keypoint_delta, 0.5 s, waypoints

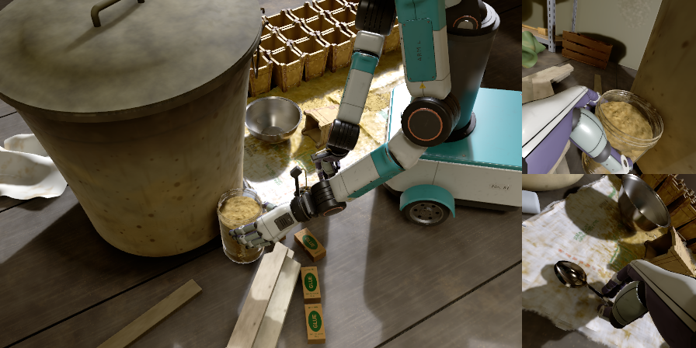R 142 1184 1085, 12 95 -28, -37 31 88, 19, tips 16 30 122, 24 64 123, 6 65 123, -8 31 78, -18 32 71. L -82 1067 855, -65 57 50, 61 0 79, 93, tips 16 9 121, 21 -103 119, 4 -100 123, -12 -97 120, -28 -96 101. Camera 1204, -3 72 69, 100 4 0

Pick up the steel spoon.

R502501495498501504502499496t500499500i499500500m500500500r500500500l500501501 L500500499494501492507499511t499494501i500505502m500506501r500500500
